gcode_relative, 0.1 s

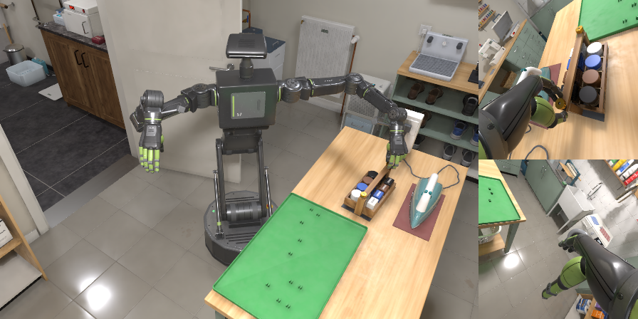R 520 -396 350, 0 0 -100, 99 -16 0, 96, tips 15 -12 123, 21 106 124, 4 106 125, -13 107 122, -28 104 102. L 397 618 127, 1 -1 -100, -99 14 -1, 30, tips 15 -24 125, 24 -70 125, 6 -69 125, -10 -39 63, -22 -39 58. Base. Camera 1633 -233 1256, -76 10 -64, 12 99 0

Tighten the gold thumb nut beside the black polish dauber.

T2 G91 G1 X0.3 Y0.4 Z0.5 A-0.2 B0.2 C0.7 S31.1
T2 M100 (ring) 0.0 0.1 1.7
T2 M100 (little) 0.8 -0.3 1.2
